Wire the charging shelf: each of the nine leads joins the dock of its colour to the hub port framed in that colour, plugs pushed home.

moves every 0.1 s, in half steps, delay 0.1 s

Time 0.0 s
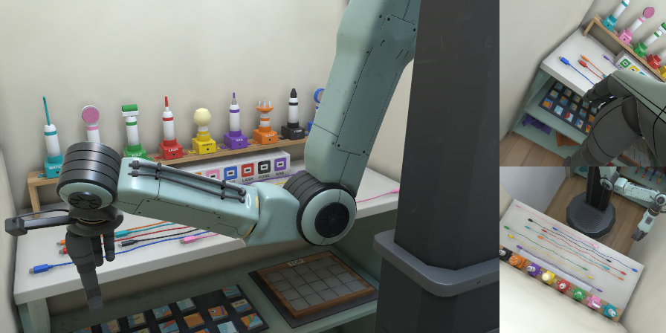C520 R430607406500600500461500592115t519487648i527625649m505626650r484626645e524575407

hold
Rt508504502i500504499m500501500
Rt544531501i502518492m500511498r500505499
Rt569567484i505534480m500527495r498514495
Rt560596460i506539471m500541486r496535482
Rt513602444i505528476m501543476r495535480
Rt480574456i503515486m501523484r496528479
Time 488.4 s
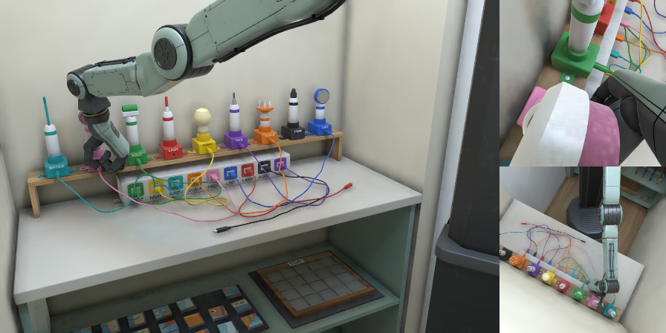C520 R394605529447585505582550528000t521544628i525566631m508555576r486552567e467522465

hold
hold
hold
R498498507t503512494i503487493
R500498503t501500500i500499500
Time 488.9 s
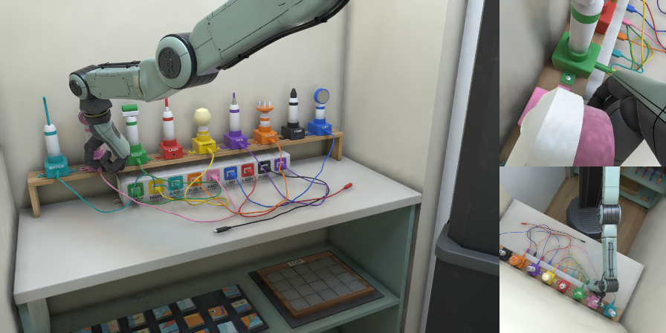C520 R394605529445583505581552528000t520544628i525566631m508555576r486552567e468524464

Rt500499500i499500500
Ri496501499
Rt500499499i499501499
Rt500499500
R499500498t501495500i499505499m500500501r500500501
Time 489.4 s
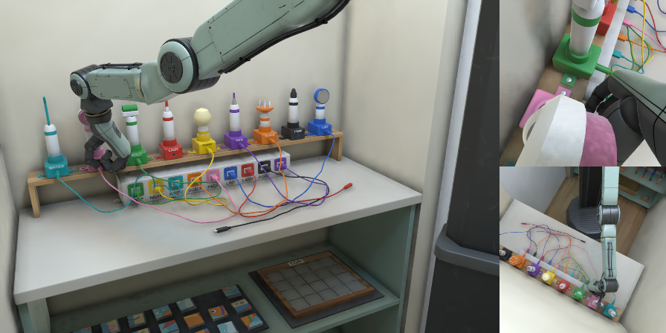C520 R394604530445583505581552528000t520543628i526568631m508555576r486552567e469526464

Rt501493500i498509499m500499506r500498505
Rt502495500i498509499m500500507r501496508
Rt502498501i499503500m500500507r501499506
Rt501501501m500500506r500499506
Rm500499505r500499505
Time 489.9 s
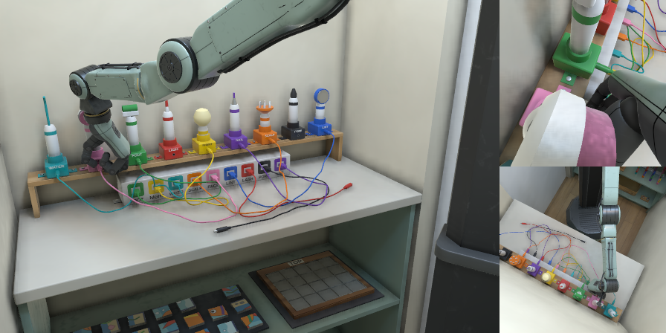C520 R394605530445583505581552528010t521536628i524577630m508554582r486549573e469526464

Rm500499505
R502500499m500499503r500499503
R505500494
R507498487r500500501
R510498477
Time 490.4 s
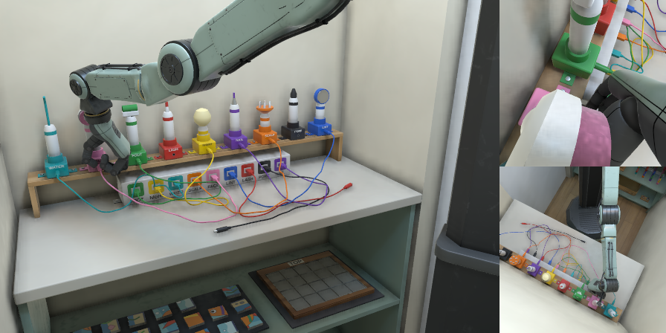C520 R394604529445583505581552529007t522538629i524576630m508553589r486548580e470528463

R512498473
R512500473
R510500477
R506500488
hold
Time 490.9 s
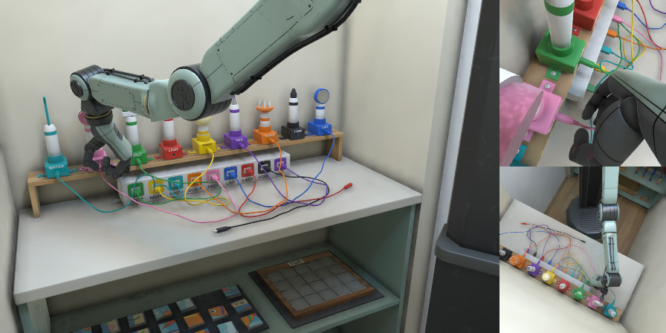C520 R397604523445583505581552529007t522538629i524576630m508552589r487548580e475539457

hold
hold
R495498506505496494500
R491498512509492488500
R490500513510490487500
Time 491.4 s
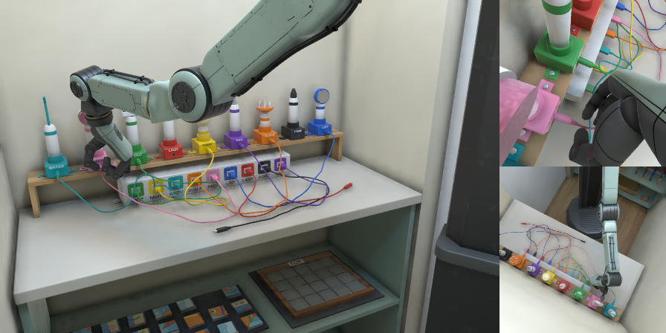C520 R397604523445584505581551529007t522538629i524576630m508552589r487548580e474538457

R491500514510492487500
R495500509507496492500
hold
hold
R502498499i500498500
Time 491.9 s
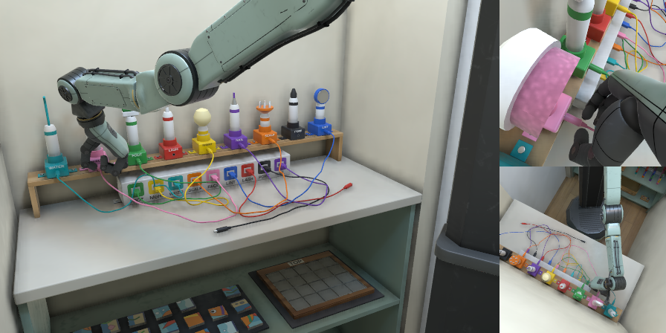C520 R395604526453588509583541538007t522538629i524576630m508552589r487548580e469531458

Rt500504500i500495500
hold
Ri500495500
Rt500502500i501495500
Rt500502500i501495500
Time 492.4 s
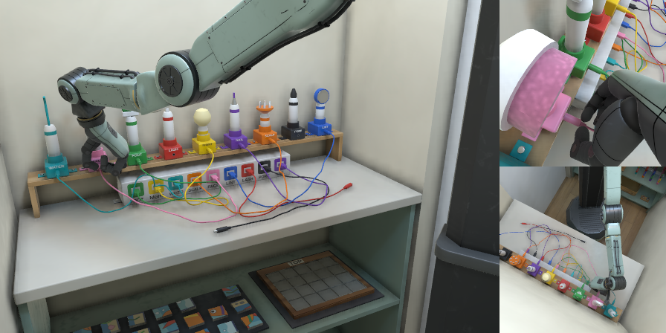C520 R395604526453588509583541538001t522541629i524571631m508552589r487548580e469531458

Rt500503500i500501500
Rt500504500
Rt500504500
Rt500504500
Rt500504500
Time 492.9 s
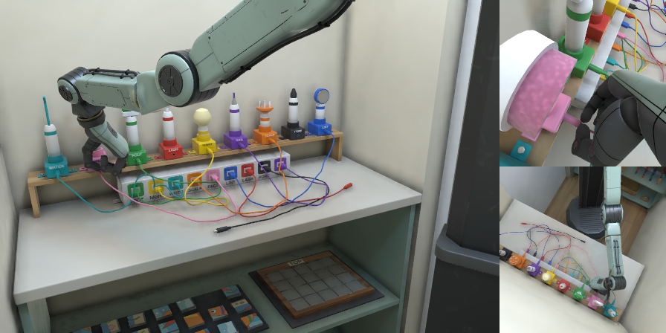C520 R395604526453588509583541538000t522545629i524570631m508553589r487548580e469531458

Rt500501500i500499500
Rt501506496i501493496m500500499r500500498
Rt502515490i503484490m500500496r500500496
Rt504523484i505477485
Rt504524483i505476484m500500496r500500496
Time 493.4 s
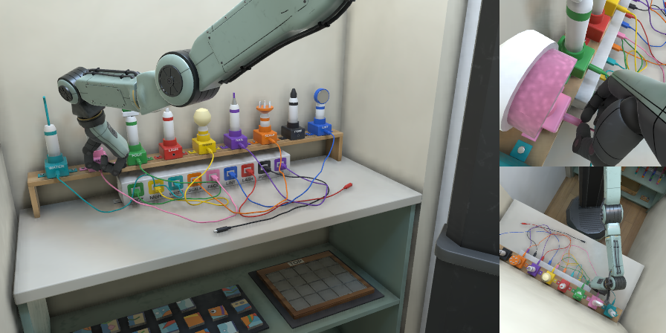C520 R395604526453588509583541538000t522547629i524570631m508553589r487548579e469531458

R500500500m500500496r500500497
R500502503m500500496r500500497
R496504505m500500496r500501497
R495504506m500500496r500501497
R492504509
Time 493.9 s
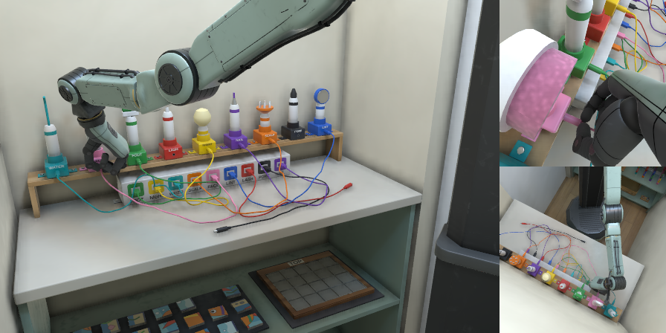C520 R395604526453588509583541538000t522547629i524570631m508553582r487548573e469530458

R493506510m500500497r500501497
R494504512
Rm500501498r500501498
R493504513
R493504513500498500500m500501499r500502499
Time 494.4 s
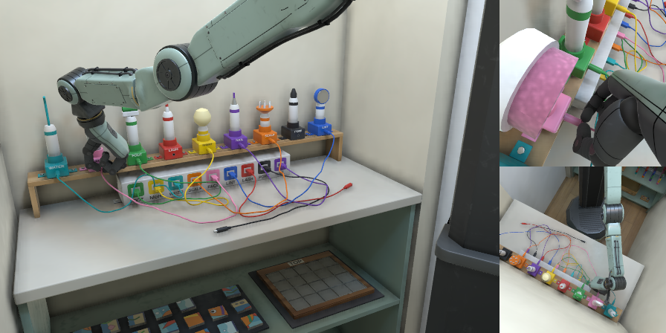C520 R395604526453588509583540538000t522547629i524570631m508553577r486550569e468529459

hold
hold
hold
hold
hold
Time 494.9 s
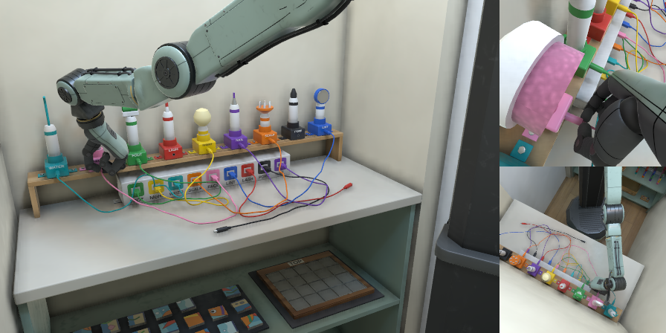C520 R395605526454588509583540538000t521548628i525569630m508554576r486552568e467528459

hold
R498500507t504516491i503484491
R500500503t501504498i501496498
R500500503t500499500i499500500
Ri499501500
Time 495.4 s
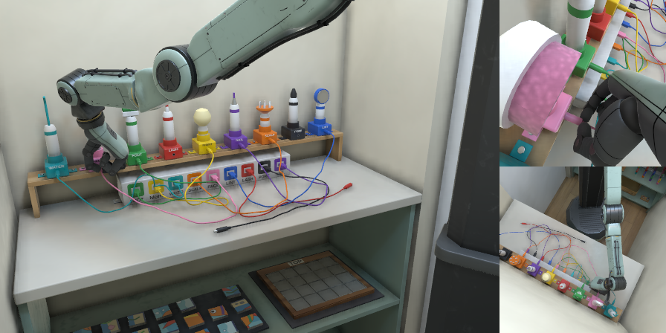C520 R395605526453588509583540538000t521548628i525569631m508554576r486552568e468530459

R500500503t500499500
Rt500499500i500502500
Rt500496500i500504500
Rt501490501i499508500m500499505r500498504
Rt501490500i499506500m500500507r500497507
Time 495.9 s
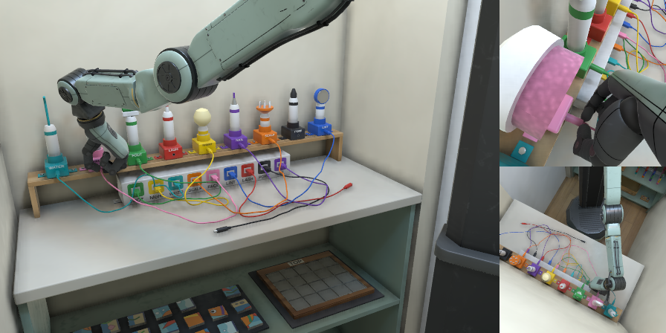C520 R395605526453588509583540538000t521545629i524573631m508554576r486552568e468530459

Rt501494500i499502500m500500507r500497508
Rt501499500i500498500m500500507r500499507
R502500499m500499506r500500505
R504498489m500499505r500500503
R508496481m500500502
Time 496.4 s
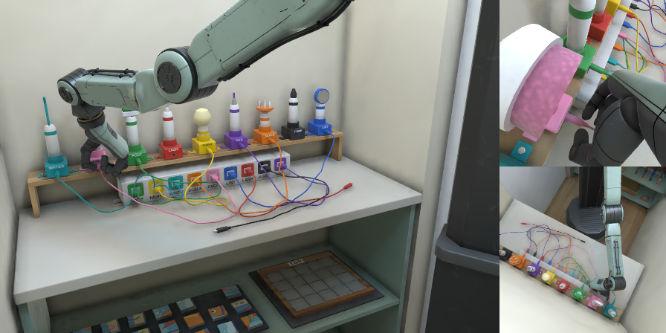C520 R395605526453588509583540538008t522537629i524576631m508553587r487549578e469530458

R510496480m500500501
R508498484
hold
hold
R500500500
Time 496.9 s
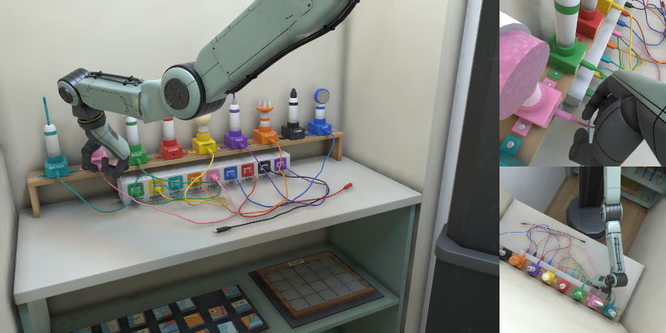C520 R397604522453588509583540538007t522538629i524575631m508552589r487549579e472537455

hold
hold
R502484496t500499500i500501500
R507468492
R524462495501500494500
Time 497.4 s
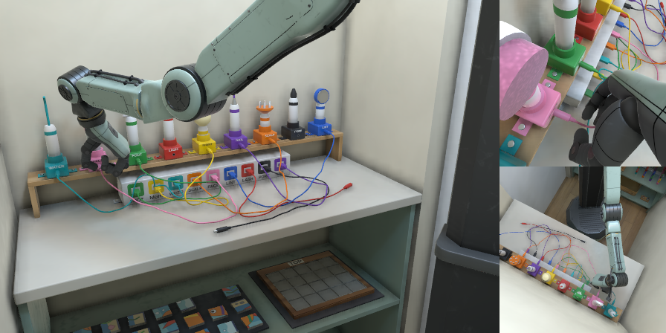C520 R397602521453588509583540538008t522537629i524576631m508552589r487549579e472537455

R544462502503500488500
R564470511507500480500
R579484520508498474500
R579500528508498471500
R571516534508500471500
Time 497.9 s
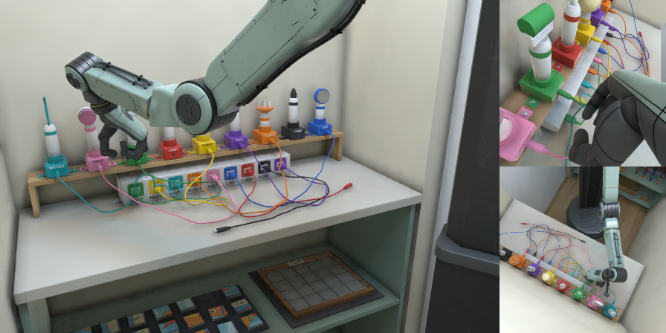C520 R414594524468594513588524541008t522537629i524576631m508552589r487549579e477544453

R542530536506500478500
R516538533503500488500
R501534527
R498526517
R498512507
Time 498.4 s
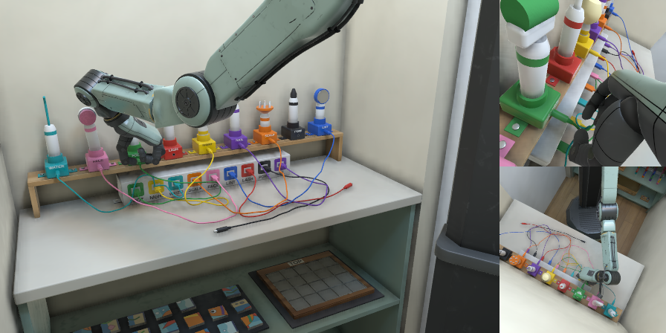C520 R422603533481597516590511541008t522537629i524576631m508552589r487549579e477541456

hold
R500498500500500500500
hold
hold
R496504508
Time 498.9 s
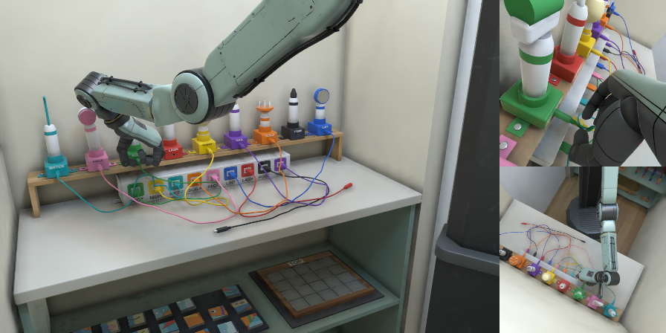C520 R422604533481597516590511542008t522537629i524576631m508552589r487549579e476540457

R495508516
R493508520
R493508518
hold
hold
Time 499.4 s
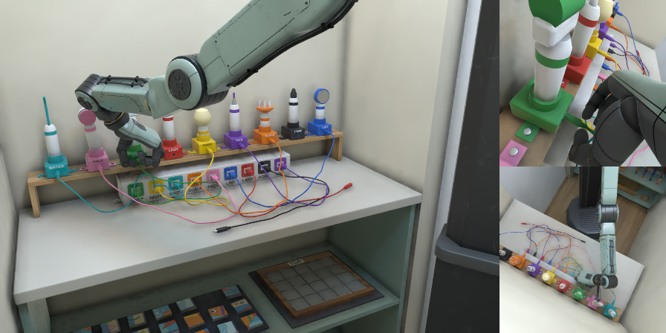C520 R420606537481597516590511541008t522537629i524576631m508552589r487549579e473534461

hold
hold
Rt500502500i500498500
Rt500505500i500495500
hold
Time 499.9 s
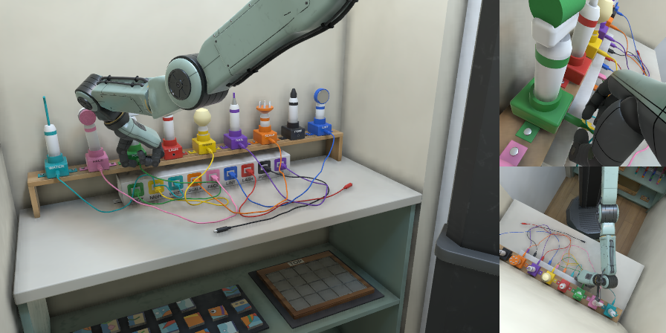C520 R420605537481597516590511542007t522538629i524575631m508552589r487549579e473534461

R500500500i501495500
Rt500502500i501495500
Rt500502500i501495500
Rt500503500i500495500
Rt500504500i500500499
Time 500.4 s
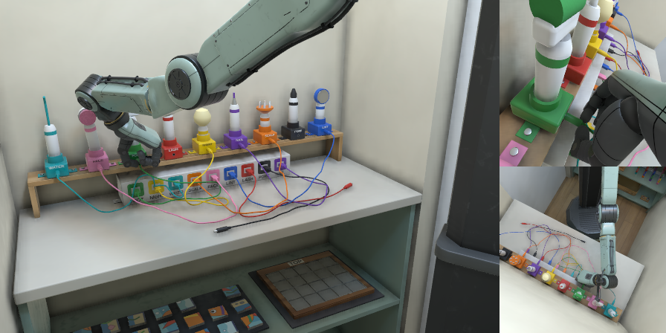C520 R420606537481597516590511541000t522543629i525568631m508552589r487549579e473533461

Rt501504497i501495497
Rt502513492i503487492m500500497r500500497
Rt503520486i504479486m500500496
Rt503523485i504477484r500500496
R497498502500500500500t503522486m500500496r500500497
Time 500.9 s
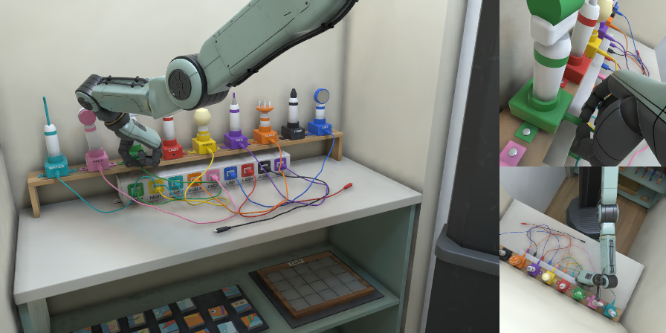C520 R421606537481597516590511541000t523546627i526565629m508553586r487549577e473534461

R495498504i504478486m500500496r500500497
R495496504t504522486m500500496r500500497
R495496506m500500496r500501497
R492496509
R493496510t504523486i505478485m500500496r500501497
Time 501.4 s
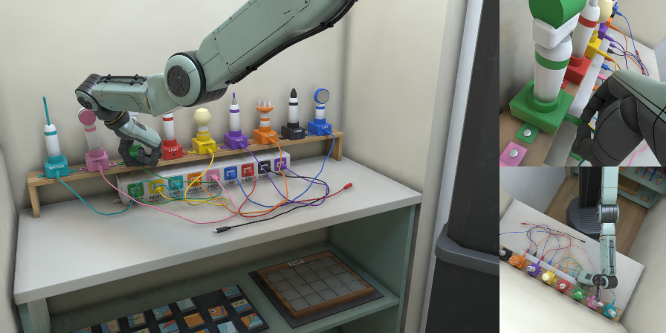C520 R421605537482597516591510541000t522546627i525565629m508553580r487549572e472532462

R494496512
Rm500501497r500501497
R491496512
hold
hold
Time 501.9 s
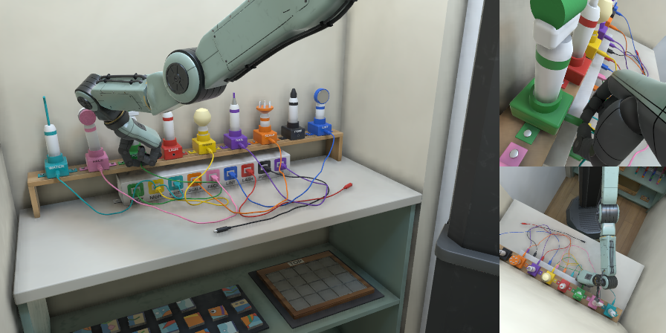C520 R420605538482597516591510541000t521547628i525565630m508554576r487551568e472531462

R494496505r500501500
R496496501t504517490i504483490m500500503r500500502
Rt502504497i501496497m500499507r500499506
R497498502t501492501i499509501m500499512r500496509
Rt501490501i499510500r500497508
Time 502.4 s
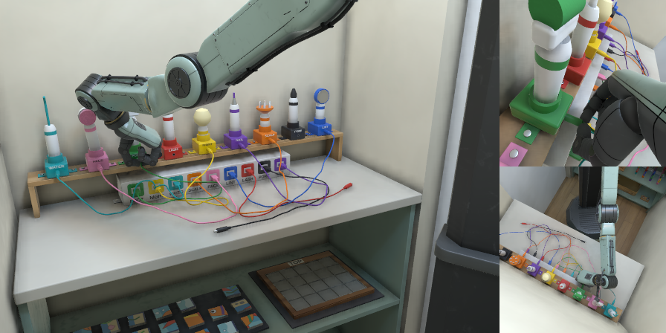C520 R420605537481597516591511541000t522546628i525566630m508553581r487550572e473533461

Rt501490501i499510501r500499506
Rt500496501i499505501m499500503
R502500499i500501500
R504498489i500499500m500500501
R509496478t500501500
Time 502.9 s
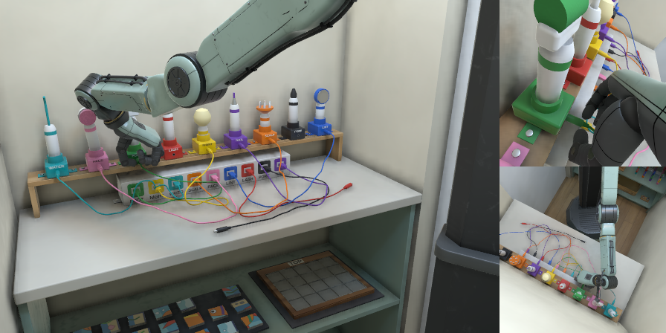C520 R420605538481597516590511541009t522537629i524577631m508552590r487548579e473533461

R510498480i500499500
R509500486
R504500492
hold
hold
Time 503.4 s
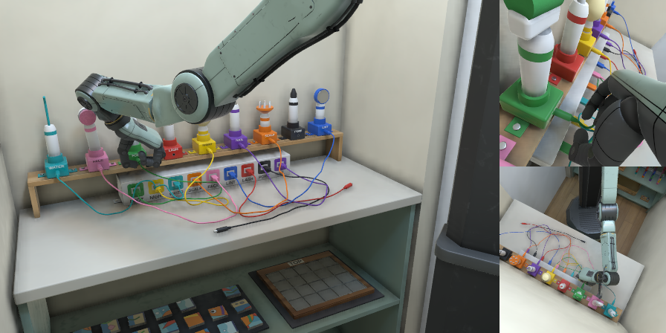C520 R422605533481597516590511541008t522537629i524576631m508552590r487548579e476539457

hold
R503482498
R512466493500502500500
R539470498500506497500
R567482509501512494500
R587496519501516492500
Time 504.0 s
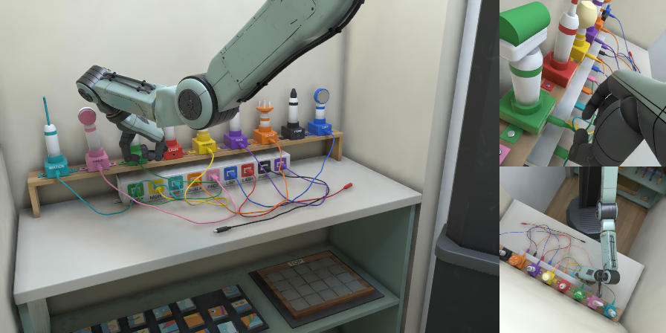C520 R426599533482597517591510540007t522537629i524576631m508552590r487548579e479543456

R597508521501518492500
R601516523501520492500
R601518526504520492500
R599518527507520492500
R598518529507522492500
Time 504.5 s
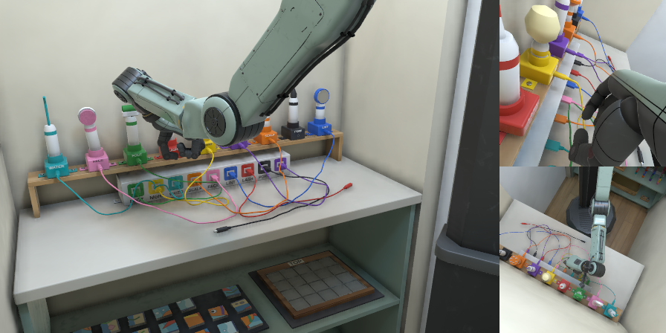C520 R453601539492598521597503523007t522537629i524576631m508552590r487548579e491552457

R596518530507522492500
R596518530508520494500
R597518531508520494500
R596516533506522495500
R597514534506522495500
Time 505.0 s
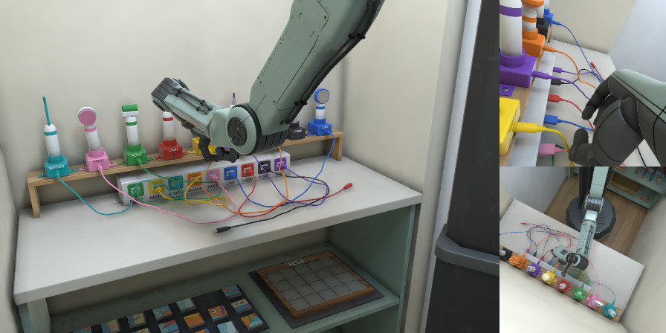C520 R480606548502596528600497503007t522537629i524576631m508552590r487548579e502557459

R597512534506522495500
R597510534505524496500
R597506534502524496500
R599506530500526497500
R599508525499526498500
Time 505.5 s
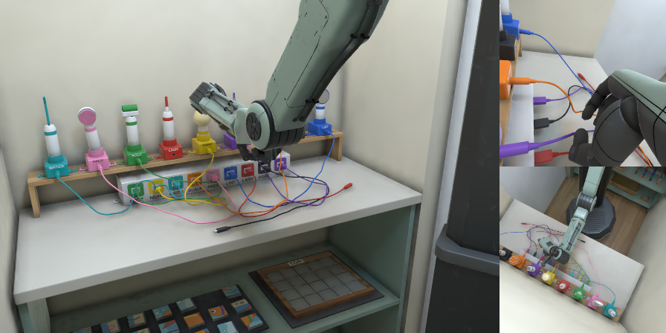C520 R508609558512595530598494481007t522537629i524576631m508552590r487548579e511556466

R602506518497528500500
R603508509498530501500
R603514496497530502500
R599518485497532502500
R593524474496532505500
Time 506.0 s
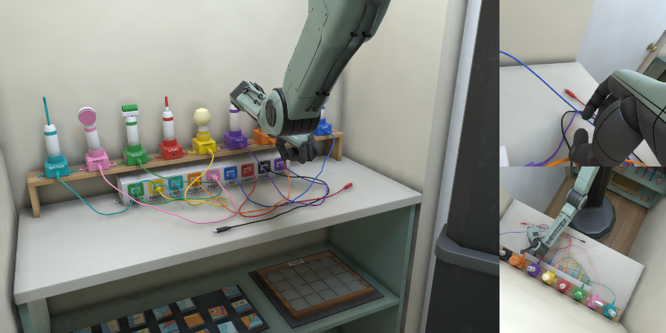C520 R537612561518595523589494455007t522537629i524576631m508552590r487548579e521552475

R590530469496530505500
R578532470499526506500
R563528474502522506500
R548522481502516506500
R533518487502510503500
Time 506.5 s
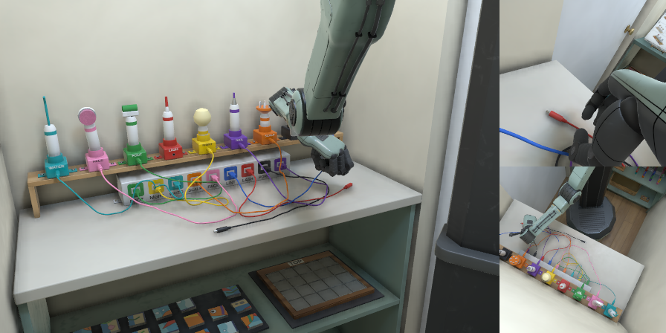C520 R559620554518597517575497434007t522537629i524576631m508552590r487548579e533554476

R516510495501506502500
R504502499
hold
hold
R514510515500498500500
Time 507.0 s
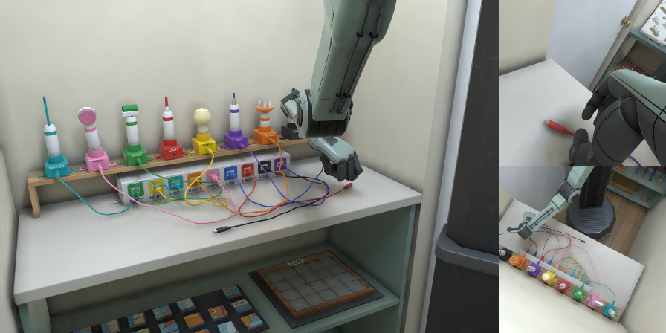C520 R565623552517597517570500429007t522537629i524576631m508552590r487548579e536554476

R526520528500496500500
R526524528500496500500
R517524519500496500500
R510520510
R505516504
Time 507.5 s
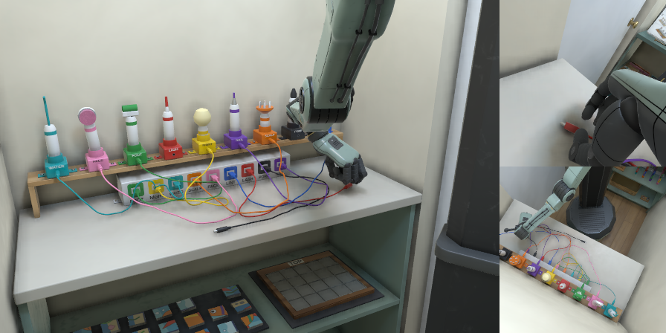C520 R570628557517597517572500431007t522537629i524576631m508552590r487548579e538548483

R501516502
R500516500
R500516500
R498512501
R500508500
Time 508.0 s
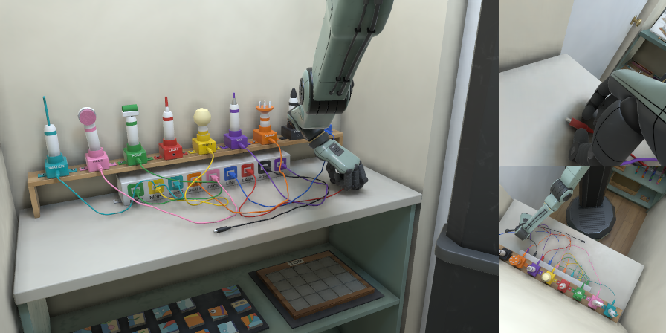C520 R571633558517597518573500431007t522537629i524576631m508552590r487548579e538544487

R499508498
R500508497
Rt500500499i500498499
Rt500503498i501495498m500500497r500501497
Rt501510496i502489495m500499496r500500496
